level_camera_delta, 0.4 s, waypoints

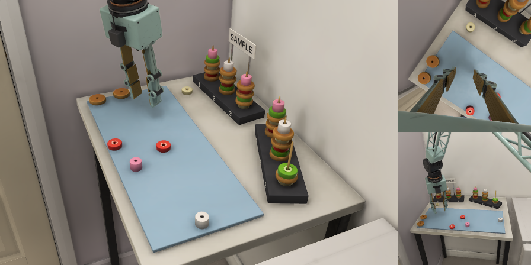R -130 583 987, 9 99 10, 78 -1 -62, 59. Camera 659, 1 58 81, 100 -2 0

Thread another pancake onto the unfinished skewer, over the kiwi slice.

R415507586505476499500
